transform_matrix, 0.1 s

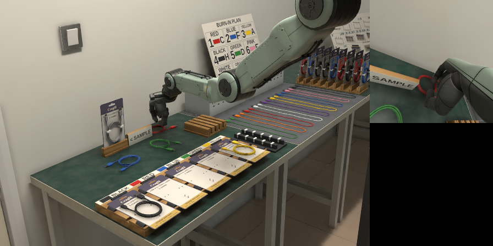R 798 -317 20, 5 -3 -100, 86 -51 5, 8, tips 22 37 128, 24 76 130, 8 52 90, -13 48 80. Base. Camera -150 1061 679, 48 -80 -37, -87 -50 -4
matrix: 0.515 0.856 0.046 0.798 0.857 -0.514 -0.028 -0.317 0.000 0.053 -0.999 0.020; gripper: 0.008; thumb: 0.022 0.037 0.128; index: 0.024 0.076 0.130; middle: 0.008 0.052 0.090; ring: -0.013 0.048 0.080
base: 0.000 0.000 0.000

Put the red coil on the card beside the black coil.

matrix: 0.515 0.856 0.045 0.797 0.857 -0.514 -0.027 -0.317 0.000 0.053 -0.999 0.002
base: 0.000 0.000 -0.001
